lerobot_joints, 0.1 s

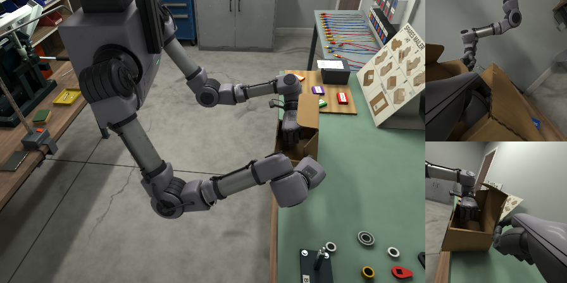R joints 18 17 102 65 -80 -32, 547 -189 936, 6 43 -90, 64 68 37, 0, tips 33 78 94, 26 110 121, 5 40 64, -11 38 59, -27 37 54. L joints 28 -8 77 52 -97 -87, 539 27 856, 10 -37 -92, 16 92 -35, 0, tips 21 -44 80, 20 -47 125, 5 -44 74, -11 -40 66, -27 -38 60. Torso joints 464. Base. Camera 367 -829 1660, -10 73 -67, 99 9 -5
{"right_j1.pos": 17.8, "right_j2.pos": 16.6, "right_j3.pos": 102.3, "right_j4.pos": 65.1, "right_j5.pos": -79.8, "right_j6.pos": -31.6, "right_grip.pos": 0, "right_thumb_x.pos": 33.0, "right_thumb_y.pos": 78.0, "right_thumb_z.pos": 93.9, "right_index_x.pos": 26.4, "right_index_y.pos": 109.6, "right_index_z.pos": 121.4, "right_middle_x.pos": 5.0, "right_middle_y.pos": 39.9, "right_middle_z.pos": 64.0, "right_ring_x.pos": -11.2, "right_ring_y.pos": 37.6, "right_ring_z.pos": 58.5, "right_little_x.pos": -26.9, "right_little_y.pos": 36.6, "right_little_z.pos": 54.1, "left_j1.pos": 28.3, "left_j2.pos": -7.8, "left_j3.pos": 76.7, "left_j4.pos": 52.1, "left_j5.pos": -97.2, "left_j6.pos": -87.0, "left_grip.pos": 0, "left_thumb_x.pos": 21.0, "left_thumb_y.pos": -43.9, "left_thumb_z.pos": 80.4, "left_index_x.pos": 20.4, "left_index_y.pos": -47.3, "left_index_z.pos": 124.6, "left_middle_x.pos": 5.0, "left_middle_y.pos": -43.7, "left_middle_z.pos": 74.2, "left_ring_x.pos": -11.3, "left_ring_y.pos": -40.3, "left_ring_z.pos": 66.3, "left_little_x.pos": -27.0, "left_little_y.pos": -37.6, "left_little_z.pos": 59.7, "t1.pos": 463.9, "forward.pos": 0.0, "left.pos": 0.0, "turn_left.pos": 0.0}

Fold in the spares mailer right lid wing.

{"right_j1.pos": 15.0, "right_j2.pos": 12.2, "right_j3.pos": 107.6, "right_j4.pos": 60.8, "right_j5.pos": -79.8, "right_j6.pos": -34.6, "right_grip.pos": 0, "right_thumb_x.pos": 33.1, "right_thumb_y.pos": 77.8, "right_thumb_z.pos": 94.0, "right_index_x.pos": 26.5, "right_index_y.pos": 110.6, "right_index_z.pos": 120.8, "right_middle_x.pos": 5.0, "right_middle_y.pos": 39.5, "right_middle_z.pos": 64.4, "right_ring_x.pos": -11.1, "right_ring_y.pos": 37.5, "right_ring_z.pos": 58.4, "right_little_x.pos": -26.7, "right_little_y.pos": 36.6, "right_little_z.pos": 54.0, "left_j1.pos": 27.8, "left_j2.pos": -7.8, "left_j3.pos": 76.0, "left_j4.pos": 51.3, "left_j5.pos": -96.4, "left_j6.pos": -88.1, "left_grip.pos": 0, "left_thumb_x.pos": 20.9, "left_thumb_y.pos": -44.0, "left_thumb_z.pos": 80.4, "left_index_x.pos": 20.4, "left_index_y.pos": -43.2, "left_index_z.pos": 123.5, "left_middle_x.pos": 5.0, "left_middle_y.pos": -43.9, "left_middle_z.pos": 74.0, "left_ring_x.pos": -11.4, "left_ring_y.pos": -39.9, "left_ring_z.pos": 66.7, "left_little_x.pos": -27.0, "left_little_y.pos": -37.7, "left_little_z.pos": 59.5, "t1.pos": 463.1, "forward.pos": 0.0, "left.pos": 0.0, "turn_left.pos": 0.0}
